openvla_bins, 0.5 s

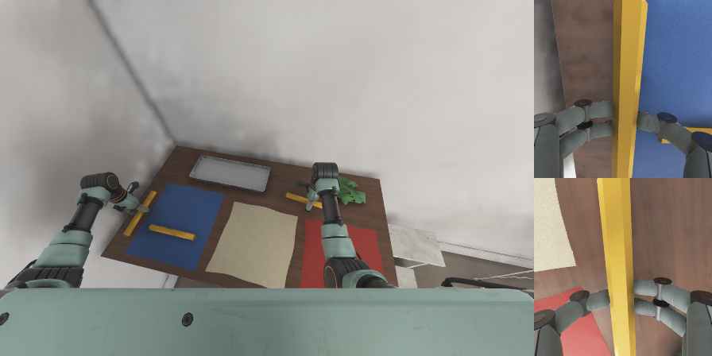R 185 110 798, -4 55 83, 35 -77 53, 20, tips 0 -21 129, 12 16 130, -12 16 130. L -539 151 769, -1 57 82, 97 19 -12, 21, tips 0 21 129, 12 -17 131, -12 -16 130. Base. Head 0 55. Camera 1558, 1 -56 -83

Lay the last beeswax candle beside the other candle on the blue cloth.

128 128 128 128 128 128 10 128 128 128 128 128 128 128 128 128 138 129 126 128 140 144 13 128 128 128 128 128 128 128 128 128 128 128 128 128 128
